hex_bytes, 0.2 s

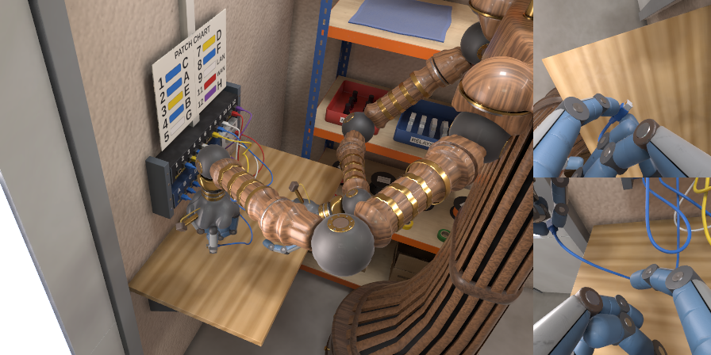R 57 1053 951, -82 56 10, 54 72 43, 0, tips 0 18 151, 27 0 179, 0 -24 110, -27 0 179. L -92 1017 879, -2 100 0, -100 -2 -9, 0, tips 0 -33 116, 18 0 181, -1 8 148, -9 0 179. Base. Camera 1254, 3 66 75, 100 -5 0

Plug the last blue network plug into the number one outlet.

7B77B68D58747E267CFFF800800800800800800800800800800800800800800800800800800FFF800800800800800800800800800800800800800800800
